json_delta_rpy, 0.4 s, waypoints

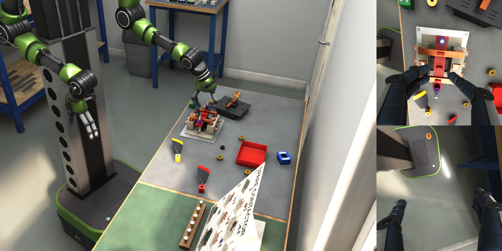R 175 -201 889, 4 -1 -100, 100 -5 4, 126, tips 0 -75 146, 12 74 147, -12 74 147. L 451 260 868, -3 0 -100, 95 30 -3, 35, tips 0 26 145, 12 -26 147, -12 -26 147. Base. Camera 1186 -874 1732, -48 66 -58, 80 60 2

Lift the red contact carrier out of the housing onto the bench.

{"right": {"position": {"x": 0.0, "y": -0.1, "z": 0.0}, "rotation": {"roll": 0.0, "pitch": -0.1, "yaw": 0.0}, "index": {"index_x": 0.0, "index_y": -0.1, "index_z": 0.0}, "middle": {"middle_x": 0.0, "middle_y": -0.1, "middle_z": 0.0}}, "left": {"position": {"x": -0.1, "y": -0.2, "z": -44.5}, "rotation": {"roll": -0.3, "pitch": -0.4, "yaw": 0.0}, "grip": 0.18, "thumb": {"thumb_x": 0.0, "thumb_y": -8.2, "thumb_z": -0.2}, "index": {"index_x": 0.0, "index_y": 6.0, "index_z": -1.0}, "middle": {"middle_x": 0.0, "middle_y": 6.2, "middle_z": -1.0}}, "base": {"forward": 0.1, "left": 0.0, "turn_left": 0.0}}
